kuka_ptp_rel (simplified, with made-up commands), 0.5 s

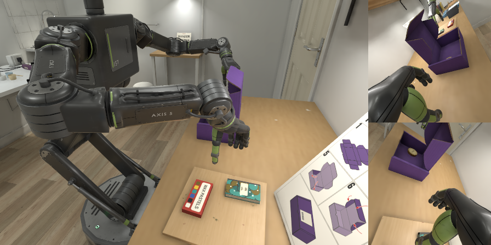R joints 72 55 -76 86 104 -60 -43, 525 -240 879, 0 0 -100, 42 91 0, 81, tips 15 -2 124, 21 95 125, 4 95 125, -13 95 122, -27 93 108. L joints 38 62 -32 87 108 -68 -58, 489 318 885, 9 -19 -98, -43 88 -21, 63, tips 15 -8 124, 23 -86 125, 6 -86 125, -10 -40 67, -21 -39 60. Torso joints 381. Base. Camera 545 -741 1241, -23 84 -48, 97 26 -1

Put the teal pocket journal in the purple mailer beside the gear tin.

R: PTP_REL {A1 2.07, A2 -17.58, A3 3.04, A4 -42.65, A5 7.40, A6 -21.88, A7 -41.74}
R: GRIP(81.2)
L: PTP_REL {A1 -0.08, A2 0.10, A3 0.05, A4 0.14, A5 0.05, A6 0.06, A7 0.03}
L: GRIP(63.2)
